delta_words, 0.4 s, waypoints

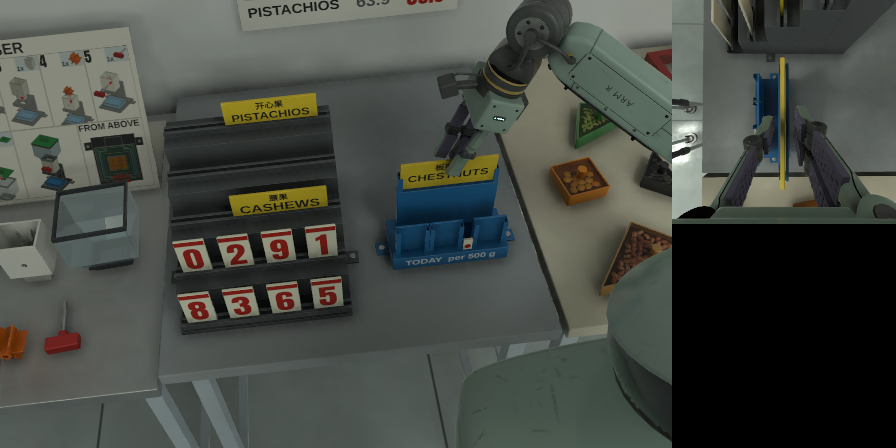R 137 761 731, -36 93 -2, -9 -1 100, 24. Base. Camera 945, -4 78 62, 100 5 0

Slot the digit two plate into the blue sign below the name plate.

R up 3 tipaway 0 B499500500
